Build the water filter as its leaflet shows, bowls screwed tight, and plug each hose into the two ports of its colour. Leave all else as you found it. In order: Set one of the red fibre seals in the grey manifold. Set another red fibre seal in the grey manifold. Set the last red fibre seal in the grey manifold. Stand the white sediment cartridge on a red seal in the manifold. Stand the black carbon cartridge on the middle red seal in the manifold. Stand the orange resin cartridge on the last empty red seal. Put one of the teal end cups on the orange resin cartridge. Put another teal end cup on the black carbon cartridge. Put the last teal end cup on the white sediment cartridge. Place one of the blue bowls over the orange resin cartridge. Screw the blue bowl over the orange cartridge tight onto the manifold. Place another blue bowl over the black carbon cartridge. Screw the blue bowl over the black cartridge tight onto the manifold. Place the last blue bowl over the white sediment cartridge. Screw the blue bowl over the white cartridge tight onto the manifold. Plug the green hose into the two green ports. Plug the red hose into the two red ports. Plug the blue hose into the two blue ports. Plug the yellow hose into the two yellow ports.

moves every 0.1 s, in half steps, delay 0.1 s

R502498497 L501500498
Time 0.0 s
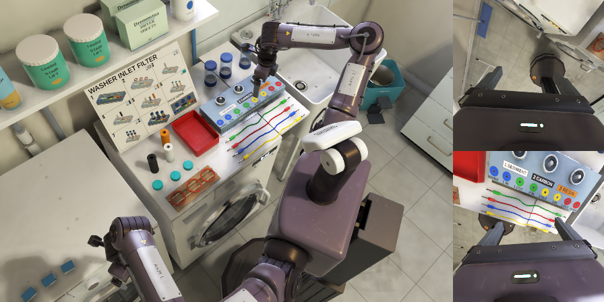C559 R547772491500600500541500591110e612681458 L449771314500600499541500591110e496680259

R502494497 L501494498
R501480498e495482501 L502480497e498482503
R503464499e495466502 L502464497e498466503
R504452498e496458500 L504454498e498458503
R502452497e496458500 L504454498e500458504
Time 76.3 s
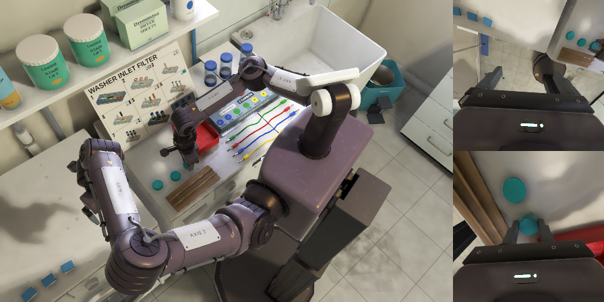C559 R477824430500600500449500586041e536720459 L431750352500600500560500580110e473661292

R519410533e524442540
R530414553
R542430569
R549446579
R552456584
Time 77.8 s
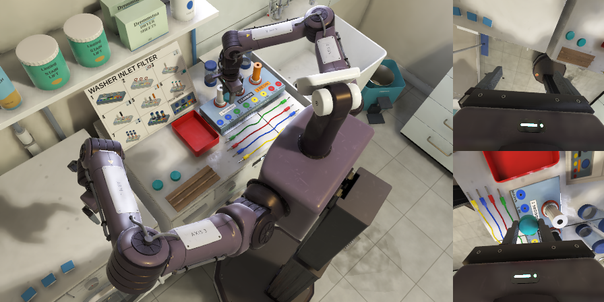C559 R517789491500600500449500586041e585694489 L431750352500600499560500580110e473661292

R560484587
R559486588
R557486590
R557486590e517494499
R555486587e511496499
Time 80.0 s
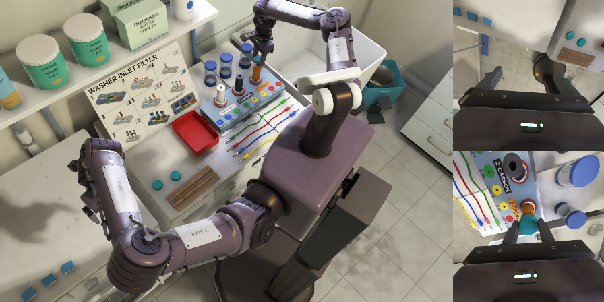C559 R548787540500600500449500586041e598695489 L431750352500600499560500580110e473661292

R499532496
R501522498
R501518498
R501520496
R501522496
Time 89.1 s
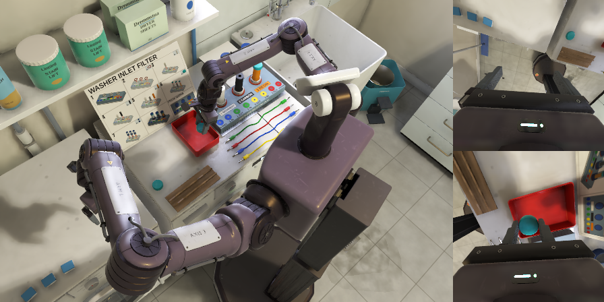C559 R491799460484598491449500586041e566702484 L431750352500600500560500580110e473661292

R552464584e558478515
R554466585e559478513
R554468585e554480508
R552470584
R554470585
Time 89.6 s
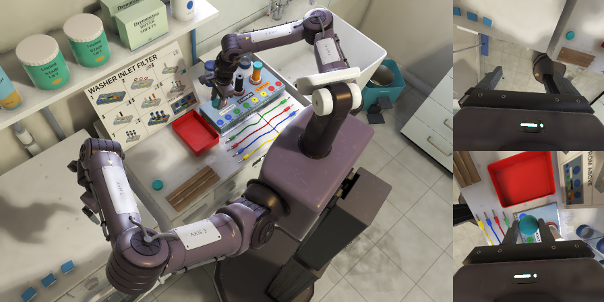C559 R505790483484598491449500586041e584696489 L431750352500600499560500580110e473661292

R553472589
R555478589
R553480589
R551484588e511490499
R547492581
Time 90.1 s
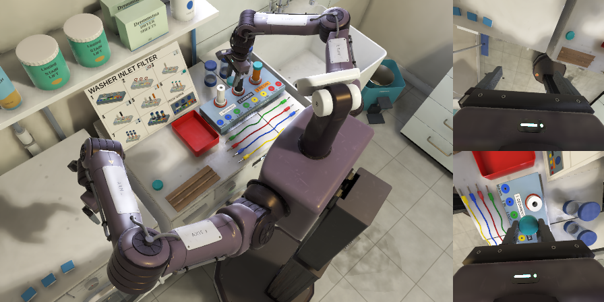C559 R519784508484598491449500586041e597695489 L431750352500600499560500580110e473662292

R542498571
R530510546
R516518524
R506514508
hold
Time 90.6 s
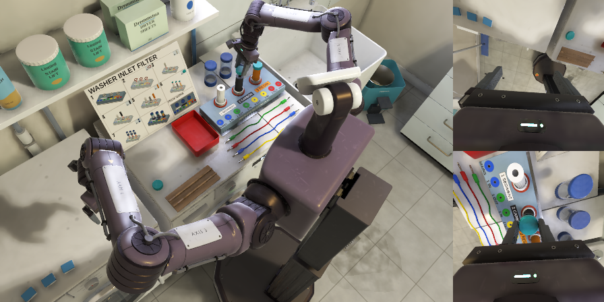C559 R528786522485598491449500586041e599695489 L431750352500600499560500580110e473661292

hold
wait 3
R501498496
R499498496
hold
hold
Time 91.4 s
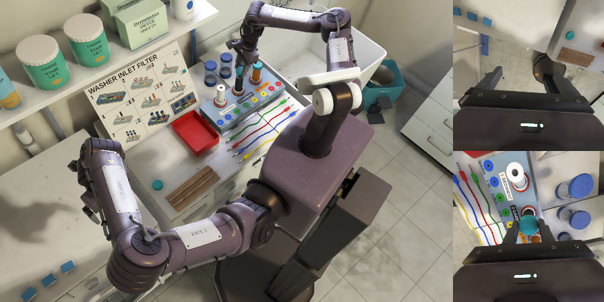C559 R527786522485598491449500586041e598695489 L431750352500600499560500580110e473661292

hold
R503518497
R503534497
R501532496
R501522498500500500500
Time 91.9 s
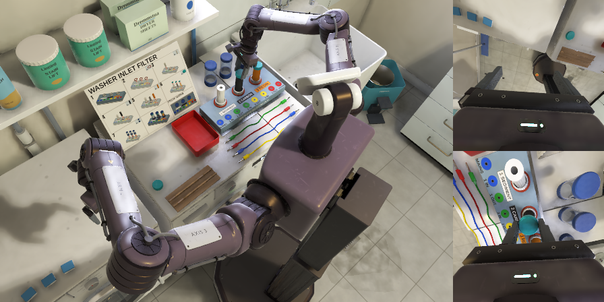C559 R527791522485598491449500586041e598697489 L431750352500600499560500580110e473661292

R502520499
R502520499
R501522496
R501526496
R503528497
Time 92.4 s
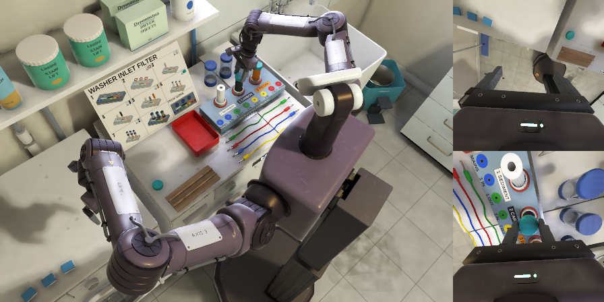C559 R527795522484598491449499586041e596699490 L432750352500600500560500580110e473661292

R502526499
R502516499
R503508497
R503504497
hold
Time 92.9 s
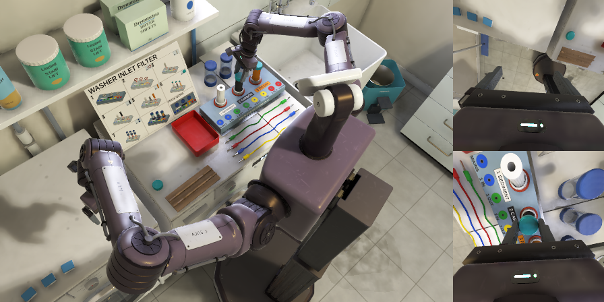C559 R527795522484598491449500586041e596699490 L431750352500600499560500580110e472661293

hold
hold
R503504497500500500516
hold
hold
hold
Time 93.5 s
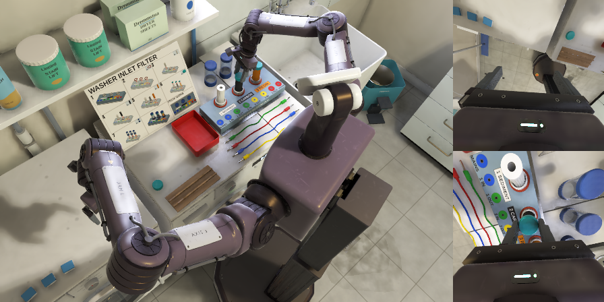C559 R527795522485598491449499586041e597699490 L431750352500600499560500580110e473661292

hold
R501500498
R501494496
R501474496
R497456491e494478498
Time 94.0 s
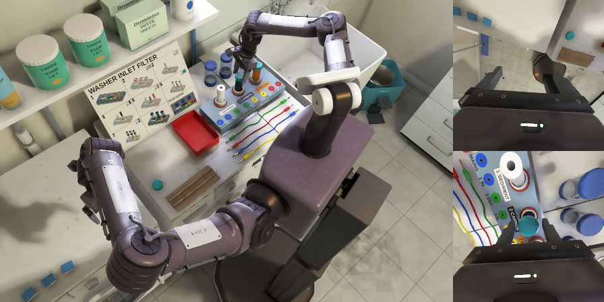C559 R527796522485598491449500586057e597699490 L431750352500600499560500580110e473661292

R477458464
R456468437
R444482421
R440490413499500502500
R439498411497500503500
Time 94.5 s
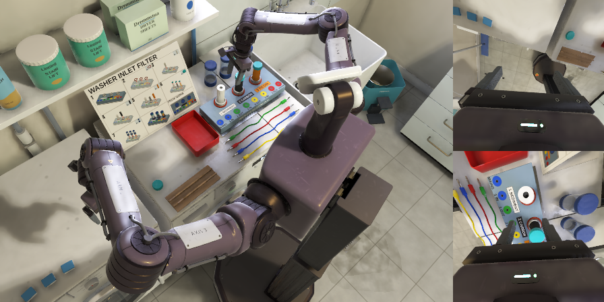C559 R519787510485598491449500586057e595695489 L431750352500600499560500580110e473661292

R441504410496500505500e459500498
R443508410
R443510410497500503500
R444514408496500505500
R443514410498500506500
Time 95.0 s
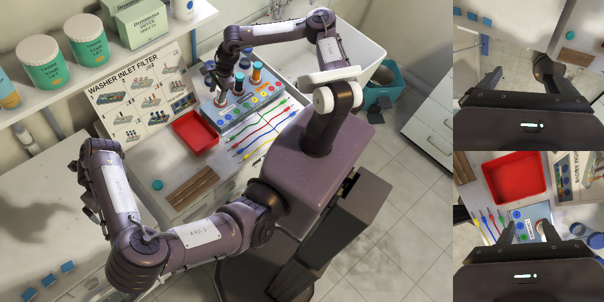C559 R501788486482598489449500586057e585696489 L431750352500600499560500580110e472660292

R446516409496500505500e439510486
R448520409496498505500
R447520411498498506500
R447520411496500505500
R447522411496500505500
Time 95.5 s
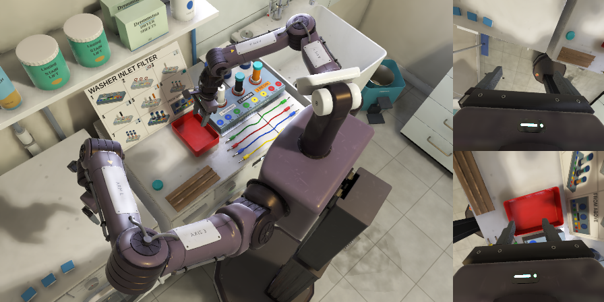C559 R485794461477597487448500586057e570701486 L431750352500600499560500580110e473661292

R446522413496500505500e432522467
R446522413e428522460
R446522413498500506500e433524457
R446522413498500506500e437526452
R446522413497500503500e434526443
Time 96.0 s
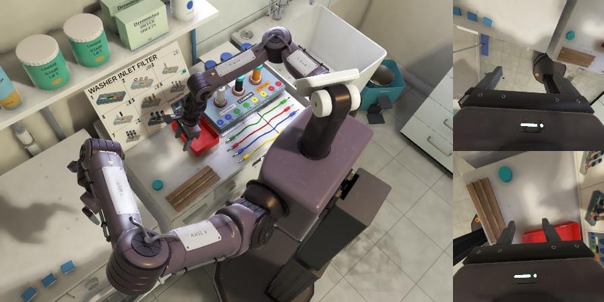C559 R469800436474595484448500586057e551707476 L431750352500600499560500580110e473662292

R448524414497500503500e435526437
R448526414498500506500
R451530421
R458536431
R471538456
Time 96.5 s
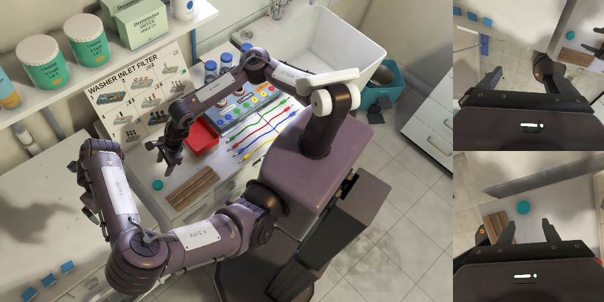C559 R454808413471594483448500586057e535715459 L431750352500600500560500580110e473661292

R487534480
R497520495
hold
hold
hold
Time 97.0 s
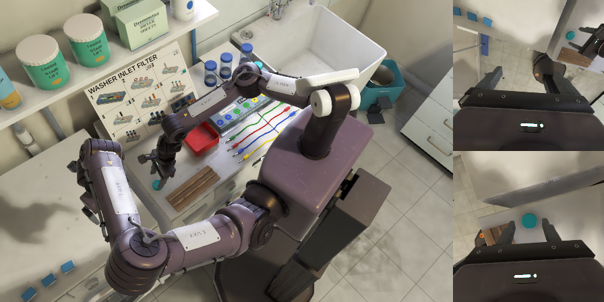C559 R449816406471594483449500586057e530720451 L431750352500600499560500580110e473661292

hold
hold
hold
R506498502
hold
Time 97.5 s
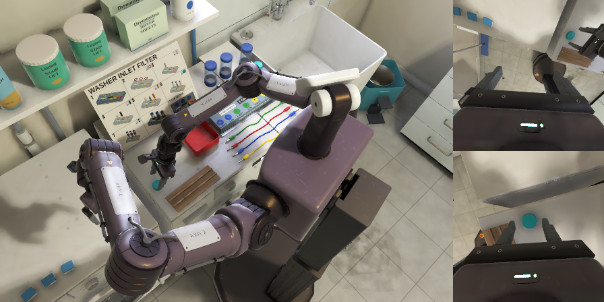C559 R449815406470594483448500586057e530720451 L431750352500600500560500580110e473661292

hold
R502498501
hold
R502508501
R502524501
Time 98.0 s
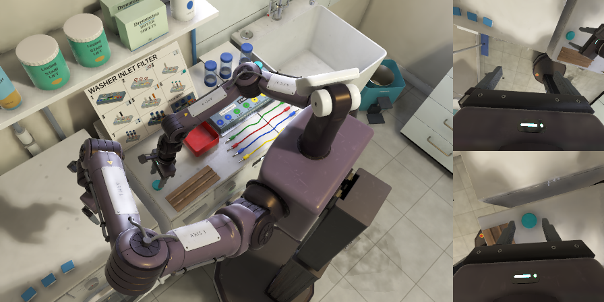C559 R449816406470594483448500586057e531720451 L431750352500600500560500580110e473661292

R500534500
R498538499
R498534499e491516472
R499528498
R501518498
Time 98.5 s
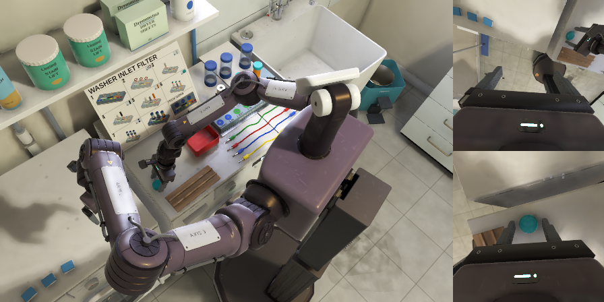C559 R448825406471594483448500586057e530725447 L431750352500600500560500580110e473661292

R502508499
hold
hold
R504498501500500500473
hold
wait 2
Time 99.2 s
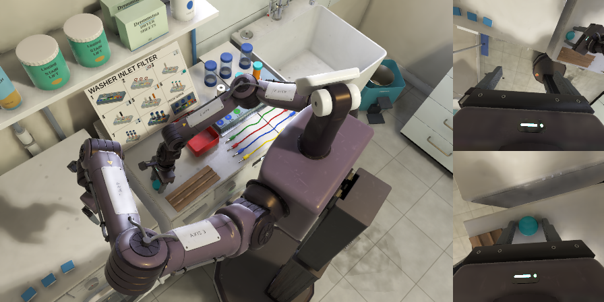C559 R448827406471594483448500586057e529726445 L431750352500600500560500580110e473661292

hold
hold
R505486504
R508464509
R521448529
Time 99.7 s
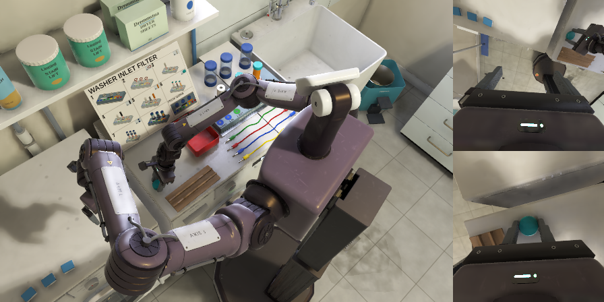C559 R448826406471594483448500586041e529726445 L431750352500600500560500580110e473661292

R537446557
R549450579e543464580
R554456587e552462578
R555462587e553468568
R555464587e557472561
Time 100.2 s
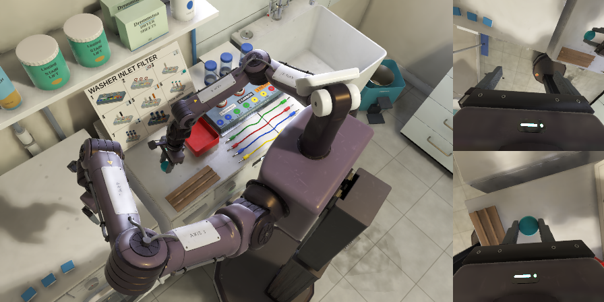C559 R457813422470594483449499586041e540716465 L431750352500600499560500580110e473661292

R555464587e561470556
R555466587e564472550
R555466587e564472544
R557468590
R557468590
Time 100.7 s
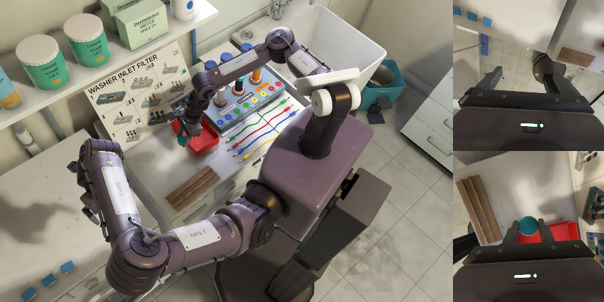C559 R472803447470594483448500586041e558707481 L431750352500600500560500580110e473661292

R555470589
R555468589
R555468589e558474517
R555468589
R555468587
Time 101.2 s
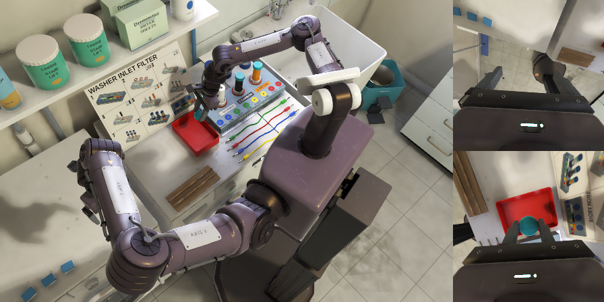C559 R487795472470594482448500586041e578701488 L431750352500600500560500580110e473661292

R555466587
R553462589
R551466582
R547472574
R535486556e511488499
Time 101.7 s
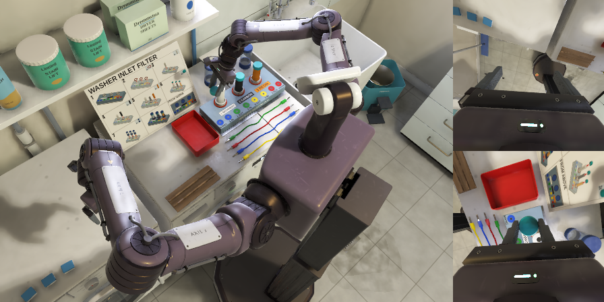C559 R502786496470594482448500586041e592697490 L431750352500600499560500580110e473661292

R521506533
R510512515
hold
hold
R503498497
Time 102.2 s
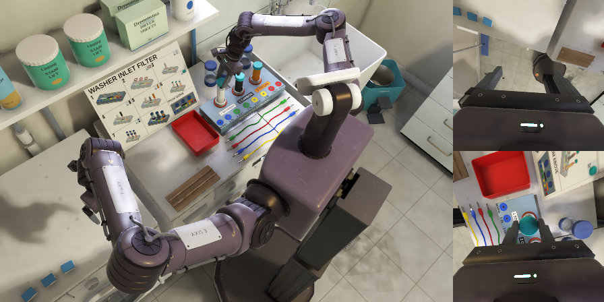C559 R507786505470594482448500586041e595696489 L431750352500600499560500580110e473661292

hold
hold
hold
R501500498
R501500496
hold
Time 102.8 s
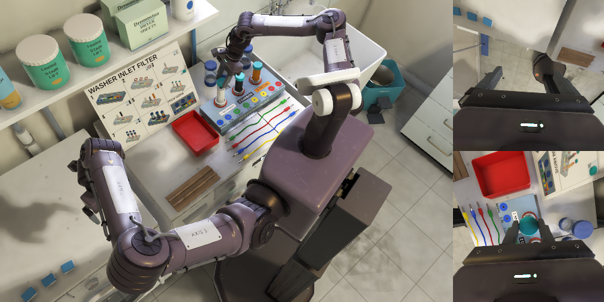C559 R507786505470594482448500586041e595696489 L431750352500600499560500580110e473662292

hold
hold
R501516498
R499534498
R499534496
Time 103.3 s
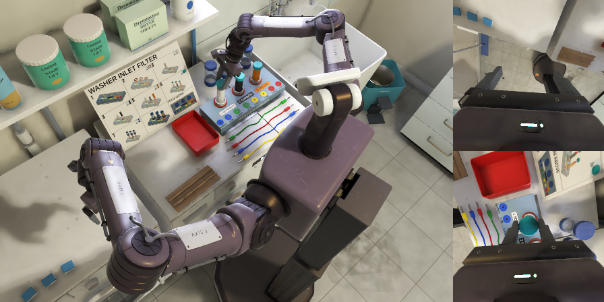C559 R507788504471594482448500586041e594697489 L431750352500600499560500580110e473661292

R501522498
R502518499
R502520499
R502522499
R502524499
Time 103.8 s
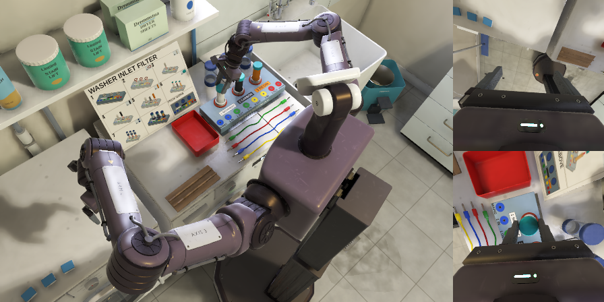C559 R507795504470594482448500586041e593700490 L431750352500600499560500580110e473661292

R502528499
R502526499
R504516499
R504506499
hold
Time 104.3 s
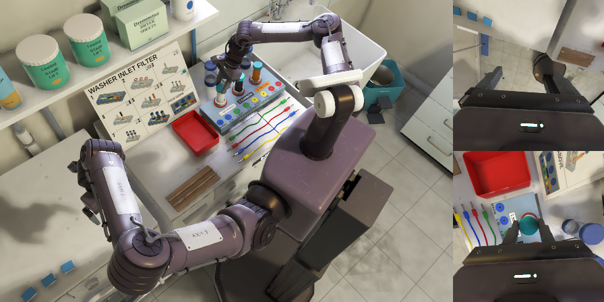C559 R507795504470594483448499586041e592701490 L431750352500600500560500580110e473661293

R503504497
hold
hold
R502504499500502500516
hold
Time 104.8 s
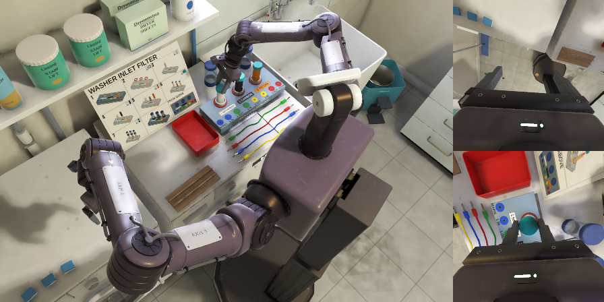C559 R507795504470594483448499586041e592700490 L431750352500600499560500580110e473661292

hold
hold
R502500499
hold
R504492499
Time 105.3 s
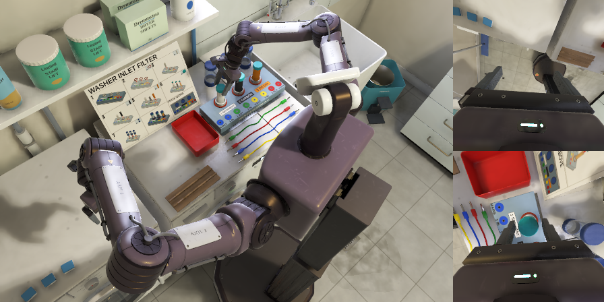C559 R507795504470594483449500586057e593701490 L431750352500600499560500580110e473661292

R505472504
R504454514500502500500
R496454543497514503500
R490466570495526509500e488492499
R485482579495532511500
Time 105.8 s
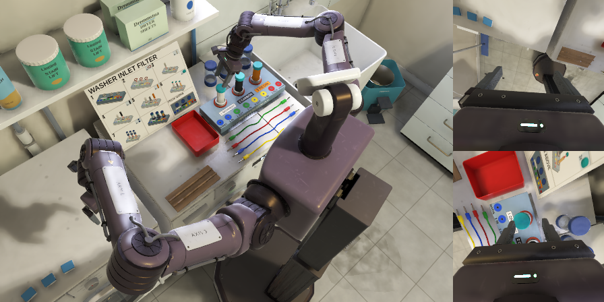C559 R506787511467593484456500590057e594698490 L431750352500600500560500580110e473662292

R481492578497536512513
R480502573497536512500
R480508573497534512500
R480514575499534510500
R478518573501530511500
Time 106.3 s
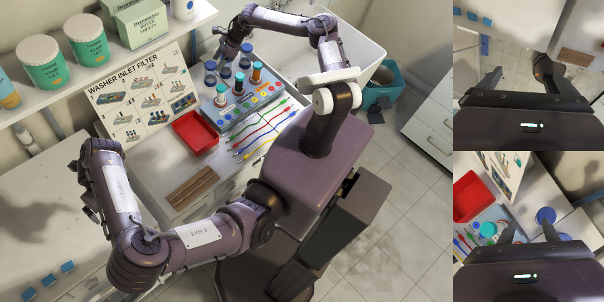C559 R501787533454588493487501599061e590702490 L431750352500600499560500580110e473661292

R481528549502518507500
R487534523
R494520507
R501504498
hold
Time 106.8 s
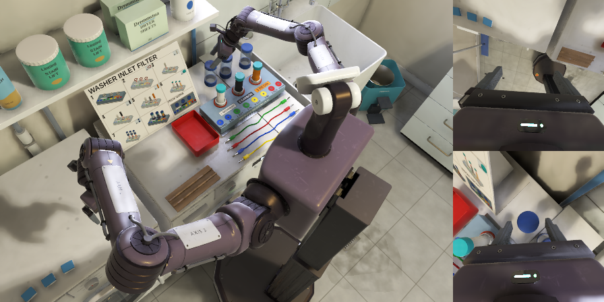C559 R497794543450587499498500600070e581708488 L431750352500600499560500580110e473661292

hold
hold
hold
R497518497
R493538496
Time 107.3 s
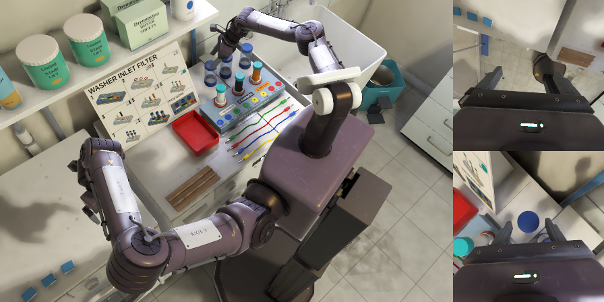C559 R497794543450586500498499600070e581708488 L431750352500600499560500580110e473661292

R491546495
R488544497
R492538498
R495528496
R499514496500502500500
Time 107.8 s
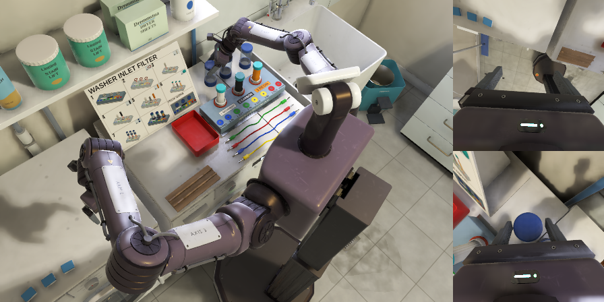C559 R494806543450587499498500600070e574715486 L431750352500600499560500580110e473661292

hold
hold
R502496499500500500470
hold
hold
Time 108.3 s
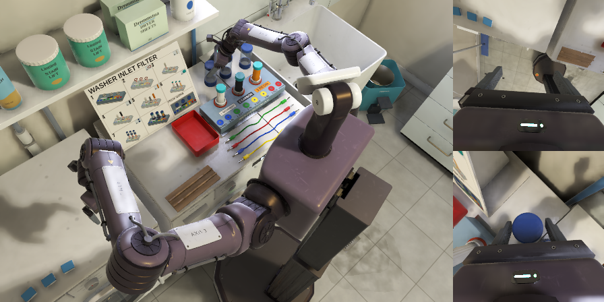C559 R493807543450587499499500600070e572717485 L431750352500600499560500580110e473661292

R504498495
R504498495
hold
R503494497
R504470495
R507442492500498500500
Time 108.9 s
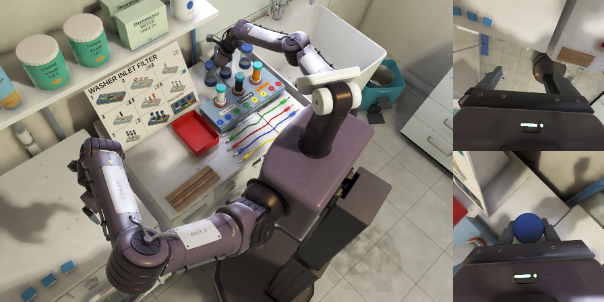C559 R493807543450587499499500600055e572717485 L431750352500600499560500580110e473661292

R520418483500490500500
R533406474500480500500e547440516
R548404472499472502500e549438510
R558410473498468499500e539448508
R565418484498464499500e525452501
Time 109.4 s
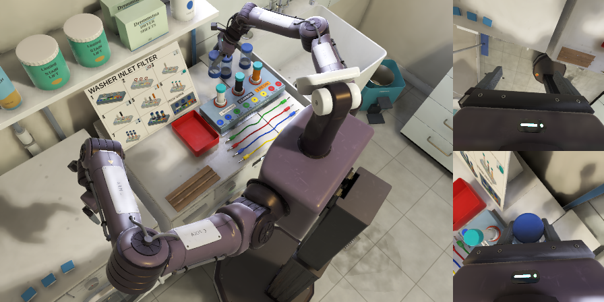C559 R500786539450586493485499599055e586703489 L431750352500600499560500580110e473661292

R575428493498462499500
R583436502500462500500
R592450506500464500500
R602464507500464500500
R607476505500466500500
